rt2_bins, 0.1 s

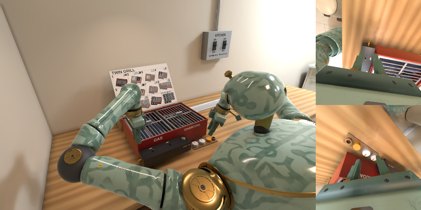R 435 -124 107, 21 25 -95, -76 64 0, 44. L 473 268 178, 0 -2 -100, 100 -1 0, 28. Base. Camera -80 432 606, 81 -40 -43, -46 -89 -4

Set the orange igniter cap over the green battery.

0 133 121 123 129 127 130 152 128 128 128 128 128 128 191 128 128 128
